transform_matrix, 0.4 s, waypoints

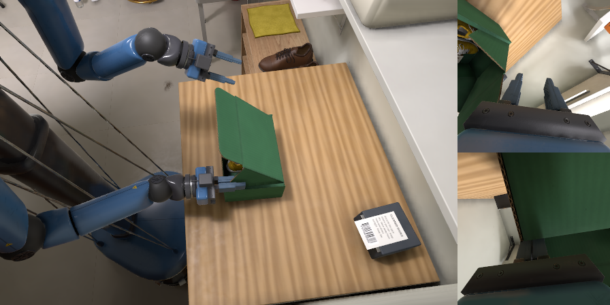R 474 -115 118, 100 5 -8, -5 100 -1, 6. L 470 151 275, 88 0 -47, 36 64 68, 45. Base. Camera 460 -423 868, -2 48 -88, 100 -4 -4
right matrix: -0.080 -0.048 0.996 0.474 -0.014 0.999 0.047 -0.115 -0.997 -0.010 -0.081 0.118; gripper: 0.006
left matrix: -0.296 0.364 0.883 0.470 0.772 0.636 -0.004 0.151 -0.563 0.680 -0.469 0.275; gripper: 0.045
base: 0.000 0.000 0.000

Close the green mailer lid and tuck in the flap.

right matrix: -0.079 -0.046 0.996 0.474 -0.014 0.999 0.045 -0.115 -0.997 -0.010 -0.080 0.118; gripper: 0.000
left matrix: -0.234 0.487 0.842 0.474 0.916 0.402 0.023 0.116 -0.327 0.776 -0.540 0.312; gripper: 0.051
